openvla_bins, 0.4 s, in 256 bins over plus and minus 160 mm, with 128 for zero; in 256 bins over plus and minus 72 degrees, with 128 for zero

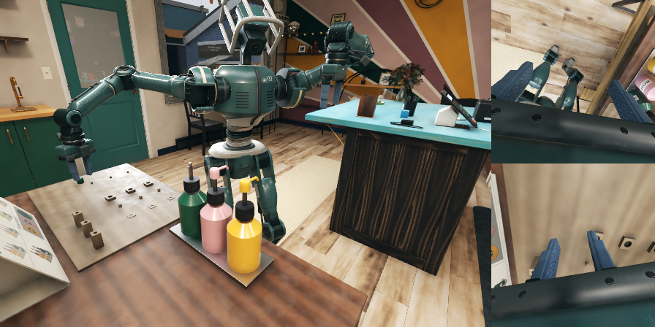R -598 41 876, -2 93 37, 29 -35 89, 41. L 287 -207 809, -2 92 38, -61 30 -74, 110. Base. Camera 1307, 2 -92 -38

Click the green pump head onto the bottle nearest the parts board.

71 127 196 128 147 136 95 128 128 128 128 128 128 255 128 128 128
